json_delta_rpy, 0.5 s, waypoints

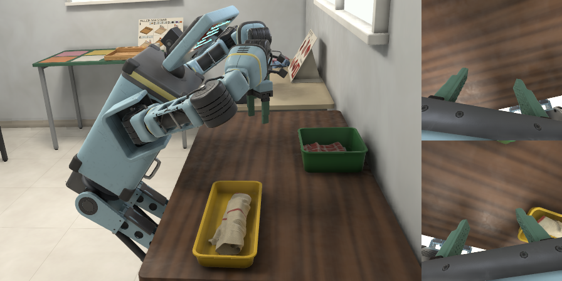R 445 -157 202, 0 1 -100, 51 -86 -1, 80. L 448 135 202, 0 0 -100, -50 -86 0, 80. Base. Camera 479 -1534 645, -13 93 -35, 99 12 -6

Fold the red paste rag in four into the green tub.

{"done": true}
